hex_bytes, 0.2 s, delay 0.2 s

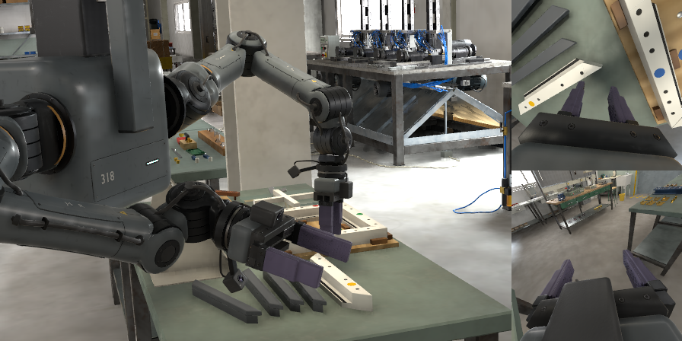R 74 318 946, 86 26 -44, -45 0 -89, 94. L 141 487 1665, -7 99 -10, 44 12 89, 44. Base. Camera 575, -1 20 98, 100 6 0

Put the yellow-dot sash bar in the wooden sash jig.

8008008008008008000006B26868687E277FB1D86E800800800
